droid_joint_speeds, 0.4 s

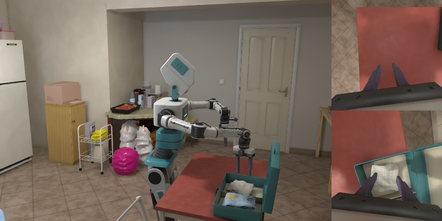R joints 87 37 -94 70 88 -81 -29, 584 -269 124, 5 0 -100, 88 -47 4, 70. L joints 89 38 -89 110 85 -89 74, 442 139 171, 8 0 -100, 5 -100 0, 40. Torso joints 386. Base. Camera 553 -2091 895, -25 95 -21, 97 26 0

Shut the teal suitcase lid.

[0.13, 0.29, 0.09, 0.26, -0.03, -0.01, 0.55, 0.45, 0.00, 0.00, 0.00, 0.00, 0.00, 0.00, 0.00, 0.69, 0.001, 0.000, 0.000, 0.000]
